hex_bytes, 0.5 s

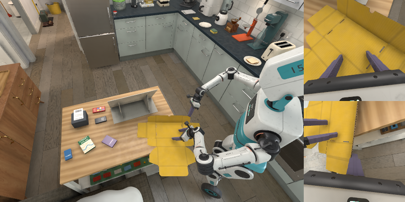R 356 1108 760, -25 89 -39, 1 40 92, 0. L 236 1134 597, -43 83 36, 65 0 76, 89. Base. Camera 1913, 2 76 65, 100 -2 0

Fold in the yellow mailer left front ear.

87D4A39A277F7C97E2FFF8008008008008008004C0800800800
